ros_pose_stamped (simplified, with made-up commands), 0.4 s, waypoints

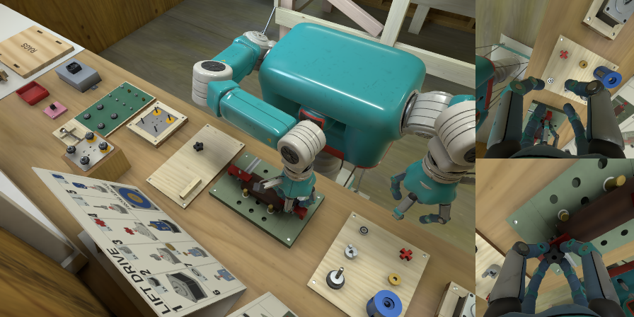R 418 97 66, -1 0 -100, -98 -19 1, 24, tips 0 -20 123, 20 0 122, 0 18 123, -19 0 123. L 357 315 176, 0 0 -100, 34 94 0, 46, tips 0 29 123, 29 0 123, 0 -30 123, -29 0 123. Base. Camera 768 258 735, -44 -42 -79, -61 79 -7
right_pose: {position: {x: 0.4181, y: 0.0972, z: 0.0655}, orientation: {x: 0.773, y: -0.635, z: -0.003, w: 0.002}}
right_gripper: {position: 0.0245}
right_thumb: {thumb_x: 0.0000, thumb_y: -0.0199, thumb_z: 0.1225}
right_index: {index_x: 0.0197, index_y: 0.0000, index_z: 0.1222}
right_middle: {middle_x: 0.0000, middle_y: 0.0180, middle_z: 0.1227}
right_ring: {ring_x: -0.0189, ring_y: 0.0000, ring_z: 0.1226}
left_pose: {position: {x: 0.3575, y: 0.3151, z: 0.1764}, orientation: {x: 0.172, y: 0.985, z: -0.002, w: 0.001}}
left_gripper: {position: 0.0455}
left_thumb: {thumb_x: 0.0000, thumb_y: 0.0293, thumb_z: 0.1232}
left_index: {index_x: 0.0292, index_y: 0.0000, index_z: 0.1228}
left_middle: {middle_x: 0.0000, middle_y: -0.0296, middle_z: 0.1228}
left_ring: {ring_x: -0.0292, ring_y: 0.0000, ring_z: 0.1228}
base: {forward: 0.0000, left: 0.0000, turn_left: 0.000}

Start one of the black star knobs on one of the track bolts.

right_pose: {position: {x: 0.4179, y: 0.0969, z: 0.0640}, orientation: {x: 0.395, y: -0.919, z: -0.002, w: 0.006}}
right_gripper: {position: 0.0090}
right_thumb: {thumb_x: 0.0000, thumb_y: -0.0135, thumb_z: 0.1197}
right_index: {index_x: 0.0086, index_y: 0.0020, index_z: 0.1174}
right_middle: {middle_x: -0.0020, middle_y: 0.0045, middle_z: 0.1156}
right_ring: {ring_x: -0.0057, ring_y: 0.0020, ring_z: 0.1167}
left_pose: {position: {x: 0.3577, y: 0.3150, z: 0.1766}, orientation: {x: 0.172, y: 0.985, z: -0.002, w: 0.002}}
left_gripper: {position: 0.0460}
left_thumb: {thumb_x: 0.0000, thumb_y: 0.0296, thumb_z: 0.1232}
left_index: {index_x: 0.0295, index_y: 0.0000, index_z: 0.1229}
left_middle: {middle_x: 0.0000, middle_y: -0.0299, middle_z: 0.1229}
left_ring: {ring_x: -0.0295, ring_y: 0.0000, ring_z: 0.1229}
base: {forward: -0.0001, left: 0.0000, turn_left: 0.000}
